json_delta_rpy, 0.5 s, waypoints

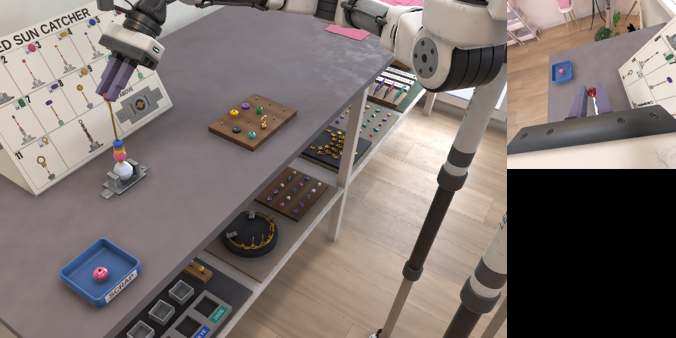R 823 -4 223, 33 67 -67, 89 -45 0, 16. Camera 448 711 696, 10 -75 -65, -99 -16 3

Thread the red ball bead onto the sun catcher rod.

{"arm": {"position": {"x": -0.2, "y": -1.2, "z": -9.7}, "rotation": {"roll": -0.1, "pitch": 0.0, "yaw": 0.0}, "grip": 0.00}}
